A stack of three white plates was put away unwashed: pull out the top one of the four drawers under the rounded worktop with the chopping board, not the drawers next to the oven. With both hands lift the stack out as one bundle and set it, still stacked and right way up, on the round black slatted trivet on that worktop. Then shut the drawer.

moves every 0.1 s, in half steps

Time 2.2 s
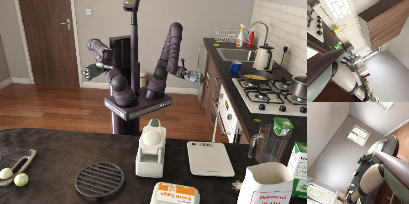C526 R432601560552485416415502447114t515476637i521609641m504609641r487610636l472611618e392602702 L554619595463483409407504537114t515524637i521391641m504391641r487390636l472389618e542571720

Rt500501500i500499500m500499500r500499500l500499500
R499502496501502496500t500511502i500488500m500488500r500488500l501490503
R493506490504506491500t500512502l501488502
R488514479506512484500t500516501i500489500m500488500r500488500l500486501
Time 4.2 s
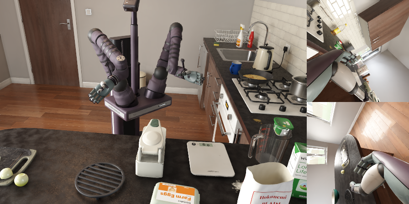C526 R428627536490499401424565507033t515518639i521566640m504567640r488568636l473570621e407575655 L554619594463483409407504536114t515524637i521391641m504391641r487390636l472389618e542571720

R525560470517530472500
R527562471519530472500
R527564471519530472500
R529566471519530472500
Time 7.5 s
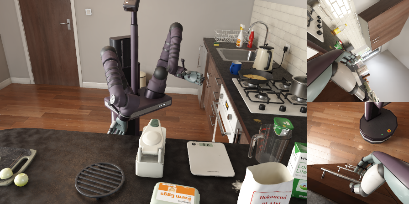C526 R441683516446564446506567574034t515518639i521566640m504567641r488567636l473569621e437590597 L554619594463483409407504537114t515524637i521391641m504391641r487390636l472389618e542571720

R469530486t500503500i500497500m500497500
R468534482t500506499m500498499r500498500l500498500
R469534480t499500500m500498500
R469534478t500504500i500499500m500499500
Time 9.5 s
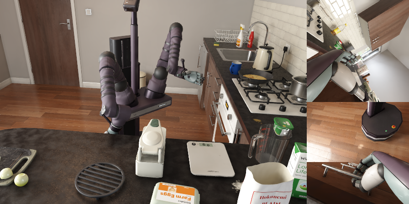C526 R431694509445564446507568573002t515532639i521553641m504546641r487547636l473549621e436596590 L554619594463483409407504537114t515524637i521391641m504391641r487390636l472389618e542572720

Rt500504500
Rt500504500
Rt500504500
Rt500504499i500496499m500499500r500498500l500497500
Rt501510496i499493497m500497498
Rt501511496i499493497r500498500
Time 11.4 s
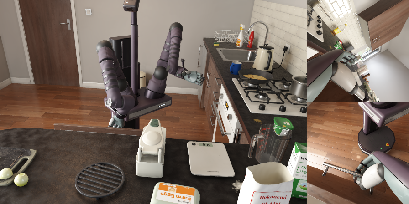C526 R435694550446574459508553585000t515543637i519549640m504540638r487543636l473545621e429583607 L554619594463483409407504537114t515524637i521391641m504391641r487390636l472389618e542572720

R514492629518500499500t502519492i500486494m501496498
R512492630518500499500i498485493
R512492630518502499500t502520491m501495498
R512494628518502499500
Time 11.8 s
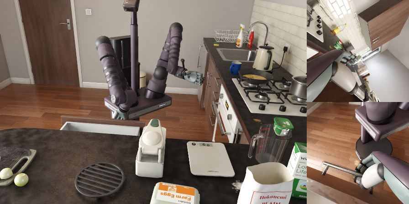C526 R437694572447578467508544590000t516544637i520550641m505540639r487543636l473545621e426579615 L554619594463483409407504537114t515524637i521391641m504391641r487390636l472389618e542572720

R514494627518502499500
R514494627518500499500
R512494628518500499500
R511494626518500497500
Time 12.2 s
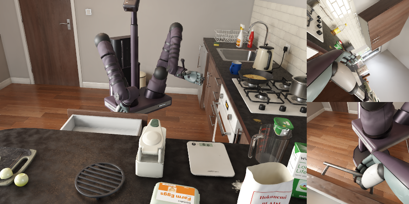C526 R439695594447581475509534594000t516544637i520551641m505540639r487543636l473545621e424576622 L554619594463483409407504537114t515524637i521391641m504391641r487390636l472389618e542571720

R512494621518502497500
R511494609516502499500
R508494593515502500500t502515494i500487494m500496498
R506494571510502499500t500505498i500495498m500499499
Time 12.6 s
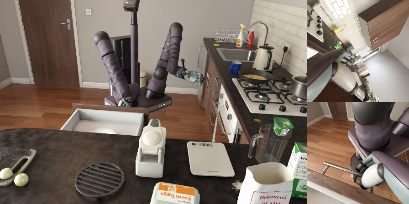C526 R441695613448584483509526596000t516544637i520552641m505540639r487543636l473545621e422575627 L554619594463483409407504537114t515524637i521391641m504391641r487390636l472389618e542572720

R504496545t500499500i500501500m500501500r500501500l500501500
R502494522504500499500t500497500i499503500m500503500r500504500l500502500
R500496508t500495500i499504499m500506500r500506500l500506500
Rt499480501i500515499m500522501r499520500l500519500
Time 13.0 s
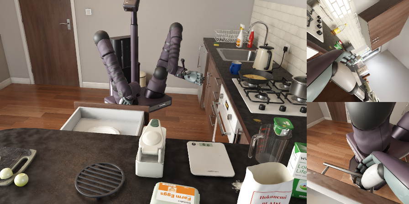C526 R442694619448584485510523597000t516540637i519555641m505541638r488547636l473548621e421574629 L554619594463483409407504537114t515524637i521391641m504391641r487390636l472389618e542571720

Rt499474501m500521502r500517500
Rt499473501i501507500r501510499l500511499
Rt499479500i501499500m499507501r501506500l500507500
Rt499485500r500504500l500505500
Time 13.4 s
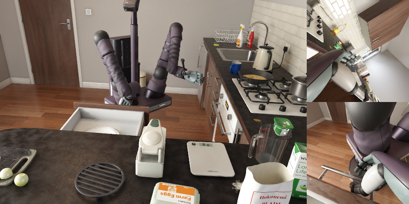C526 R442694620448584485510523597033t516517639i520567641m505563640r488563636l473566621e421574630 L554619594463483409407504537114t515524637i521391641m504391641r487390636l472389618e542571720

R503496497
R508490498t499494500
R509482502t500497500
R507476504t500500499
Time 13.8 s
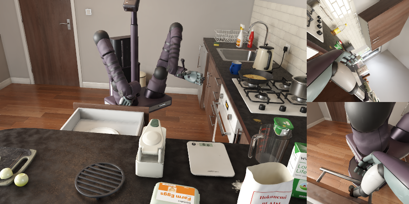C526 R443693620448584485510523597041t515509639i521565641m504566641r488567636l473569621e421574630 L554619594463483409407504537114t515524637i521391641m504391641r487390636l472389618e542571720

R505462505t500502500
R504448505t500506501
R501430502t500507501
R498414494t500506501
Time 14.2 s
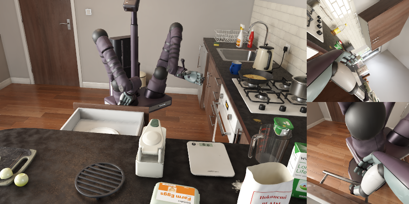C526 R443685620449585485510523597036t515514639i521565641m504566641r488567636l473569621e417573639 L554619594463483409407504537114t515524637i521391641m504391641r487390636l472389618e542571720

R494404481500498500500t500504500
R491398463498498499500
R492408457498498499500
R493426460498498499500
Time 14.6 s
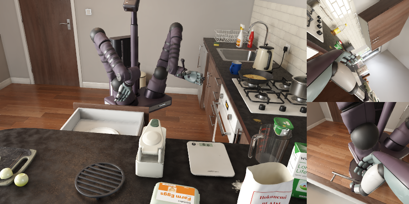C526 R442668615450585484509524597032t515518640i521565641m504566641r488567636l473569621e411574650 L554619594463483409407504537114t515524637i521391641m504391641r487390636l472389618e542571720

R493442467498498499500
R494448471498498499500
R493442467498498499500
R493430460496498499500
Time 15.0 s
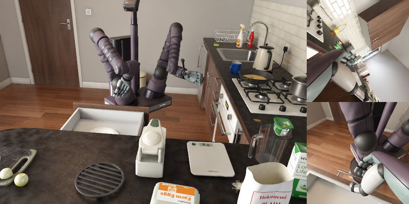C526 R441658609452586482508524597032t515518640i521565641m504566641r488567636l473569621e410574652 L554619594463483409407504537114t515524637i521391641m504391641r487390636l472389618e542571720

R493430460496498499500
R493440467498498499500
R494460479498498499500
hold
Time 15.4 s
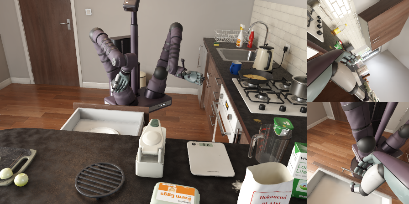C526 R440647603453586480507526596032t515518640i521565641m504566641r488567636l473569621e410574653 L554619594463483409407504537114t515524637i521391641m504391641r487390636l472389618e542571720

R499492498
hold
hold
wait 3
R500502500
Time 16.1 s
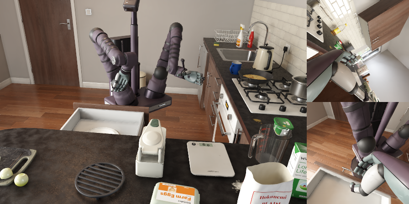C526 R440646602453586480507527596032t515518640i521565641m504566641r488567636l473569621e410574653 L554619594463483409407504537114t515524637i521391641m504391641r487390636l472389618e542571720

hold
hold
hold
hold
Rt505503501i501507501m500502501
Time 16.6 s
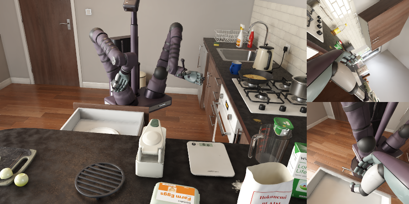C526 R440647602453586480507527596032t515518640i521566641m504566641r488567636l473569621e410574653 L554619594463483409407504537114t515524637i521391641m504391641r487390636l472389618e542571720

Rt531518499i504527503m500517505r499508503l500502500
Rt555543485i509561493m500554506r496532507l496515501
Rt550566465i513581469m501591482r492570493l489537496
Rt528559462i510558469m502584465r490582469l483552484
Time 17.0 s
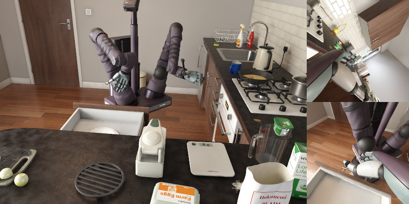C526 R440647602453586480507527596057t577573616i533645624m504646637r481624637l465598620e410574653 L554619594463483409407504537114t515524637i521391641m504391641r487390636l472389618e542571720

Rt507536473i505526479r492557466l483544478
Rt499517486i502511487m501516483r496523479l486527477
Rt497506496r499507491
Rt498503499l496505493
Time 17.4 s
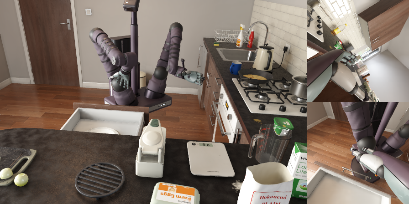C526 R440647602453586480507527596055t577599597i536663605m506675611r475664607l448633598e410574653 L554619594463483409407504537114t515524637i521391641m504391641r487390636l472389618e542571720

Lt506496502i501495499m500499500
Rr500501500 Lt533476504i504480493m500486500r499495499l499499499
Lt561434492i510462481m501462493r497482496l495493496
Lt556399467i512461474m501452484r492460485l489486490
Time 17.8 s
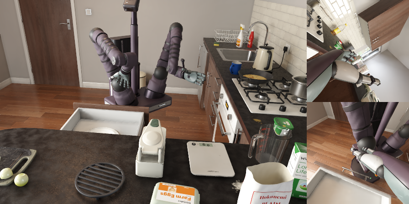C526 R440647602453586480507527596054t577600597i536663605m506675611r475665606l447637593e410574653 L554619594463483409407504537104t568479637i529359627m504361637r485376633l469386616e542571720

Lt526410460i510475480m502455473r490455474l484477480
Li505486484m501473477r492471478l483480479
Lt492478488i502492490r496488487l488487484
Lt494491496r498495494l492495492
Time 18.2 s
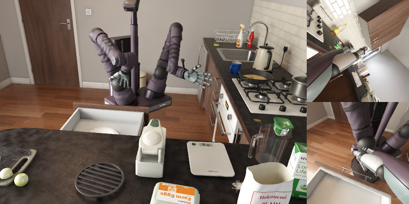C526 R440647602453586480507527596054t577600597i536663605m506675611r475665606l447637593e410574653 L554619594463483409407504537058t579405600i536338606m506325611r476337608l450364595e542571720

Lt497494496l496498496
R501496502 L501496502r500499499
R501488502e497490497 L501488502e500488500
R501476502e497478497 L501476502e499476498
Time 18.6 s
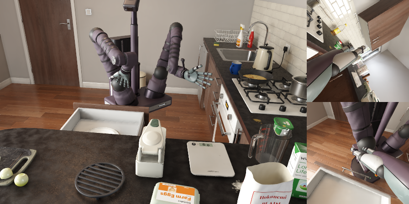C526 R440645602453586480507527596054t577600597i536663605m506675611r475665606l447637593e410574653 L554618594463483409407504537054t577400597i536337605m506325611r475335606l447363593e542571720

R498462501e499462496 L499462502e499460498
R498452501e500454500 L498452501e500454500
R499440502e501450502 L498440501e500450508
R501436502e499450502 L501436502e501450512
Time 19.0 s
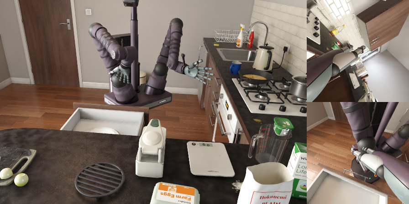C526 R440637602453586480507527596054t577600597i536663605m506675611r475665606l447637593e409567653 L554609594463483409407504537054t577400597i536337605m506325611r475335606l447363593e542564720

R501440502e500450500 L501440502e500450508
R501446502e500450500 L501446502e499450504
R499450502e500450500 L498450501e499450498
R499450502e500450500 L501450502e499450498
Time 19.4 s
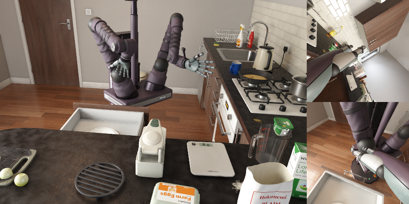C526 R440627602453586480507526596054t577600597i536663605m506675611r475665606l447637593e409558653 L554600594463483409407504537054t577400597i536337605m506325611r475335606l447363593e542555722

R499448502e500450500 L501448502e500450500
R501450502e501450498 L501450502e499450498
R500448500e501450498 L499448502e500450500
R500452500e501448498 L499452502e501450498
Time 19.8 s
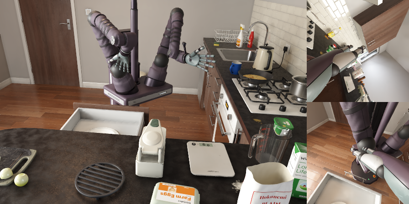C526 R440618602453586480507527596054t577600597i536663605m506675611r475665606l447637593e409549653 L554591594463483409407504537054t577400597i536337605m506325611r475335606l447363593e542546722

R500450500e502448499 L498450501e501448498
R501448502e500448500 L501448502e500448500
R501446502e500448500 L501446502e500448500
R499448502e500448500 L501446502e500448500
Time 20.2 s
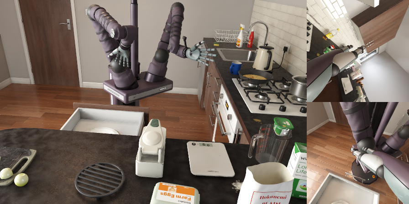C526 R440609602453586480507527596054t577600597i536663605m506675611r475665606l447637593e409540653 L554582594463483409407504537054t577400597i536337605m506325611r475335606l447363593e542537722

R499448502e500448500 L501448502e499448498
R499448502e500448500 L498448501e499448498
R501448502e499448498 L498450501e499448498
R501454502e501448498 L501456502e500448494
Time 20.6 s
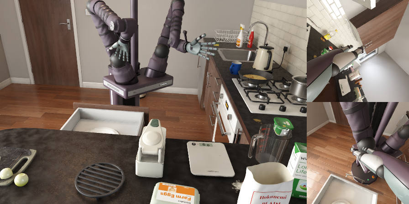C526 R440600602453586480507527596054t577600597i536663605m506675611r475665606l447637593e409531653 L554573594463483409407504537054t577400597i536337605m506325611r475335606l447363593e542528721

R501464502e503452497 L501464502e501452487
R501478502e501468498 L501476502e499468490
hold
hold
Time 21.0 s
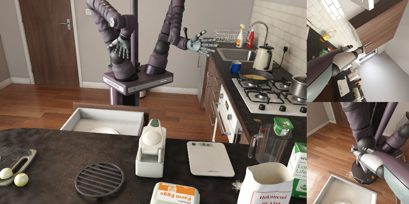C526 R440597602453586480507526596054t577600597i536663605m506675611r475665606l447637593e409524653 L554569594463483409407504537054t577400597i536337605m506325611r475335606l447363593e542521720

hold
hold
hold
R501502487502492501500i499487514m500486515r501487514l503491511 L489510497i498513514m500515516r501513514l503509510
R504508472504484505500i498486515m500484517r502485516l503489512 L474522491499498502500i498515516m500517518r502515516l503511512
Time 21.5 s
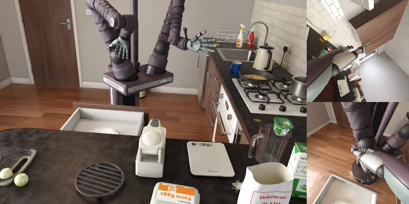C526 R440597601453586479505526596046t577600597i535655614m506667621r476657615l449631600e409524652 L553570594463483409407504537046t577400597i535345614m506334621r476343615l449370601e542521719

R509514452507472509500i498485515m500485515r502486513 L458542483i498516515m500518517r502515514l502508508
R511518437507466510500i497478516m500477516r503479515l502493505 L447552476499496504500i497523516m500526518r503522516l502506504
R513520428508460512500i497477515m500474516r503476515l502494504 L440560473499496504500i497522514m500524515r503524515l502506504
R512522426508458512500i499488507m500488507r501486509l502493504 L438560474499494504500m500515508r502514509l502507504
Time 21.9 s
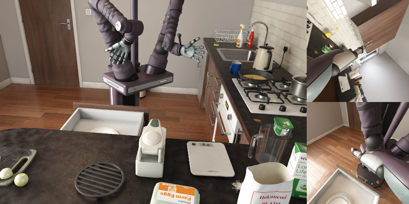C526 R442600589453584473483521596019t577600597i532629634m506638641r480630635l453616614e415523641 L544579590466482408406502534018t577400597i531372634m506363642r480370635l453384614e539521706

R510520433508462512500i499493503m500492504r501492504l502492503 L444554479i499506503m500505502r501507504l502509503
R509516443507468510500i500501500m500499501r500499501l499502497 L454544484499496502500i500501500r500501500l498493494
R507510459505476509500t499500500i500498501m500497502r500498501l498507493 L466532489499498502500t499499500i500502501m500503502r500502500l498493494
R506506469504480507500t497502499i499496502m500495502r500496502l500499500 L473526493t497498499i500504502m500505502r500503501l500501500
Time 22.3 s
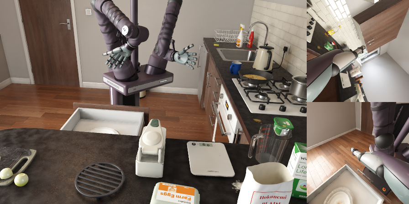C526 R443603579453582468464515592016t576600597i532627635m506635643r480627637l452617611e421524631 L537587586468481407405501532013t576400597i531375635m506367644r480373636l452381611e535523691

R505508467504478507500t496503499i499494502m500494502r501495502 L471526492501500504500t496498499m500505502r500505502
R506510457505472509500t495504498 L464532490501498504500t497498499i499503501m500504501r501505502
R507516444507466510500t503498501i500502499m500502499r500502499l502494503 L454540486502498506500t503502501i500497499m500496499r500498500l502507503
R508518433508462512500 L447546482502496506500m500495498
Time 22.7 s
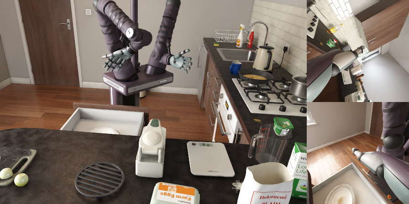C526 R445606570454581464448509585011t575601596i531624636m506632644r480625638l455608617e425525625 L530593584470481407405498531012t575399597i531377636m506368645r480375638l454392616e531526682

R509520429510458514500m500503499 L445548482502498508500
R508518427510456514500 L443548483502498508500i500499499
R509518429511456516500l500499500 L444548485504498507500
R507518431509456516500 L444546487504498507500
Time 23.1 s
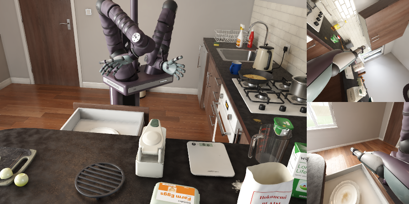C526 R446609556458580458427498569015t577599597i531625635m506634644r480626637l455606617e431527618 L520602580472481406405493529015t577400597i531375635m506366643r480374637l455394617e525531671

R507518431509456516500 L446544486504498507500
R507518431510456514500 L449542488504498507500
R507518431510456514500 L449540488505498509500
R505518430510456514500 L449540488507500509500
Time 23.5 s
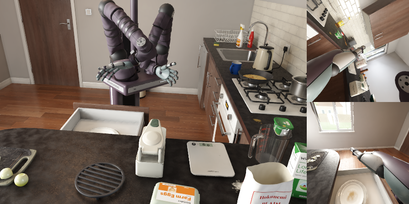C526 R448613543463580453412487546015t577599597i531625635m506634644r480626637l455606617e436529612 L511610577475482405405488528015t577400597i531375635m506366643r480374637l455394617e520536663

R505518432510456514500 L449538488507500509500
R504518432510456514500 L451538489507500509500e469524471
R504518434510456514500 L451536489507500510500
R504520434510456514500 L452536491509500510500
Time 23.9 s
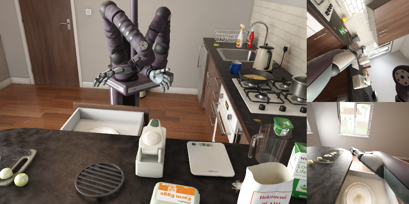C526 R449617531469580449405476520015t577599597i531625635m506634644r480626637l455606617e438531609 L502617575476485404406481527015t577400597i531375635m506366643r480374637l455394617e514540657

R504520434510456514500 L451534489509500510500
R504520434508456514500 L452534491509502510500
R502520435510456514500 L454532490509502510500
R503522437510456514500 L454534490510502512500
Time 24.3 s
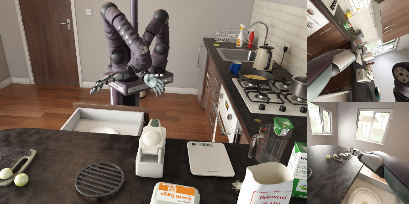C526 R450621518476582448406468493015t577599597i531625635m506634644r480626637l455606617e439533606 L494624573476489404407474526015t577400597i531375635m506366643r480374637l455394617e511544654

R501522437510456514500 L454532490512502511500
R501522437510456512500 L452532491512502511500
R501524437510456512500 L454530490512502511500
R503524437510456512500 L454532492512504511500
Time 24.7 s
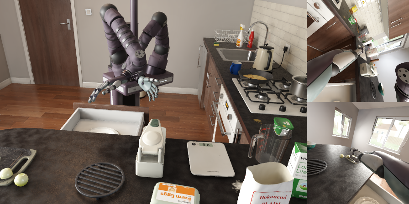C526 R450626506484584448414462466015t577599597i531625635m506634644r480626637l455606617e439534603 L485630570476494403409465525015t577400597i531375635m506366643r480374637l455394617e508547651

R503524437508456512500 L454530490514504513500
R501524437507456510500 L456532492514504513500
R501528439509456510500 L454530490514504513500
R499528440509456510500 L455530490514504513500
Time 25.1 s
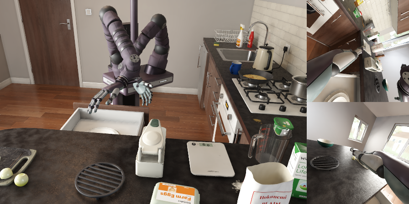C526 R451631495491586450430459442015t577600597i531625635m506634644r480626637l455606617e438537600 L477636568474500403413457524015t577400597i531375635m506366643r480374637l455394617e507550649

R502528441507454510500 L454530490516504514500
R502530441507454510500 L455530488516506514500
R502532441507454510500 L453530489516506514500
R502532441507456510500 L455532488516506514500
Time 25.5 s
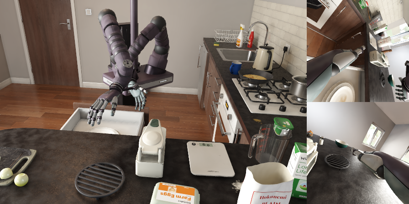C526 R452637484499588453452458423015t577600597i531625635m506634644r480626637l455606617e438540596 L469642566471507405418447521015t577400597i531375635m506366643r480374637l455394617e507553646

R500534444507456510500 L455532488519506515500
R500534444505456509500 L455532488519508515500
R500536444505454509500 L455532488519508515500
R502538443503454510500 L452532487519508515500
